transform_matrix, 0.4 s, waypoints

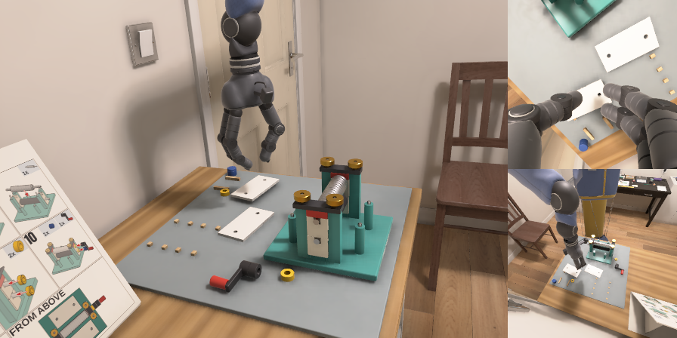R 833 -209 118, -1 1 -100, 88 47 -1, 26, tips 0 -25 177, 15 23 178, -15 23 178. Camera 778 612 429, 7 -92 -38, -100 -4 -8
matrix: -0.475 0.880 -0.010 0.833 0.880 0.475 0.005 -0.209 0.009 -0.006 -1.000 0.118; gripper: 0.026; thumb: 0.000 -0.025 0.177; index: 0.015 0.023 0.178; middle: -0.015 0.023 0.178

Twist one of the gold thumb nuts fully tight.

matrix: -0.418 0.908 0.003 0.902 0.908 0.418 0.003 -0.249 0.001 0.004 -1.000 0.079; thumb: 0.000 -0.025 0.176; index: 0.015 0.024 0.178
